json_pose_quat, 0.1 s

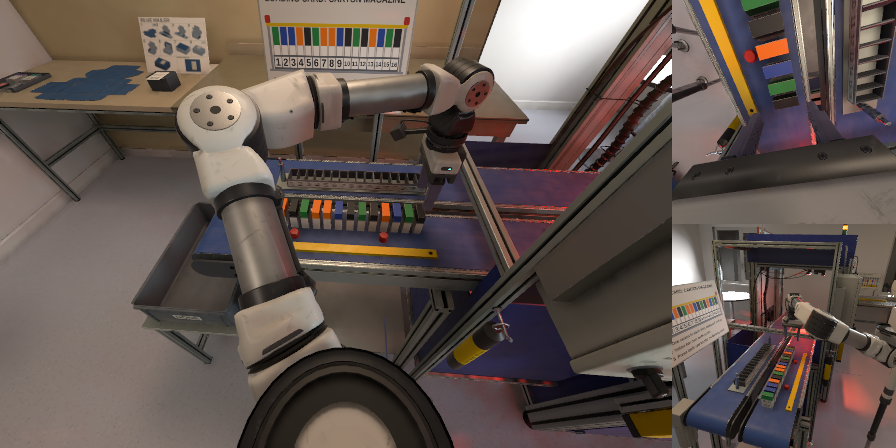R 689 -156 1016, -1 1 -100, 100 1 -1, 62. Base. Camera 248 6 1395, 66 5 -75, 8 -100 0
{"arm": {"position": [0.689, -0.156, 1.016], "rotation": [0.005, -0.703, -0.711, 0.000], "gripper": 0.062}, "base": [0.000, 0.000, 0.000]}

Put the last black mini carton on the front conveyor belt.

{"arm": {"position": [0.681, -0.128, 1.056], "rotation": [0.006, -0.702, -0.712, 0.001]}}
